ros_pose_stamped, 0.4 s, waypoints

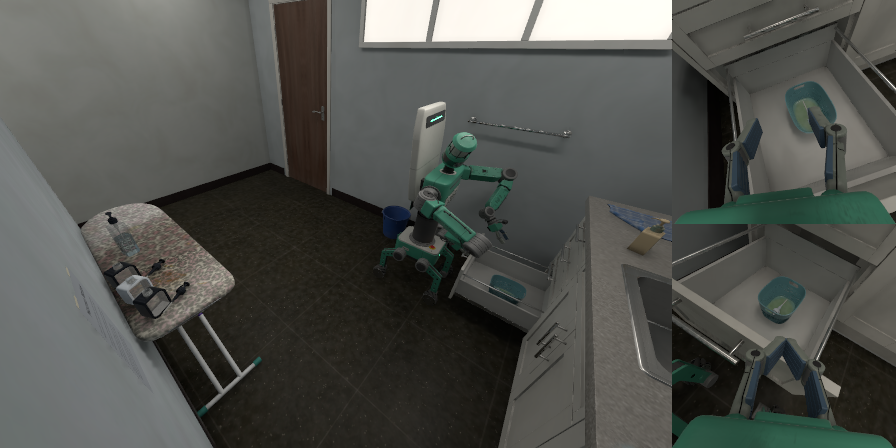R 332 -90 496, 76 29 -58, 36 -93 0, 0. L 495 133 555, 77 -17 -62, -22 -98 0, 58. Base. Camera 368 -1607 1560, -49 66 -57, 79 61 2
right_pose: {position: {x: 0.3324, y: -0.0904, z: 0.4963}, orientation: {x: -0.874, y: -0.165, z: -0.449, w: 0.082}}
right_gripper: {position: 0.0000}
left_pose: {position: {x: 0.4953, y: 0.1330, z: 0.5545}, orientation: {x: 0.895, y: -0.100, z: 0.433, w: 0.047}}
left_gripper: {position: 0.0580}
base: {forward: 0.0000, left: 0.0000, turn_left: 0.000}

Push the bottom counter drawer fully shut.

right_pose: {position: {x: 0.2933, y: -0.1062, z: 0.4513}, orientation: {x: -0.873, y: -0.169, z: -0.450, w: 0.084}}
left_pose: {position: {x: 0.4956, y: 0.1329, z: 0.5536}, orientation: {x: 0.895, y: -0.100, z: 0.433, w: 0.047}}
base: {forward: 0.0000, left: -0.0006, turn_left: 0.000}
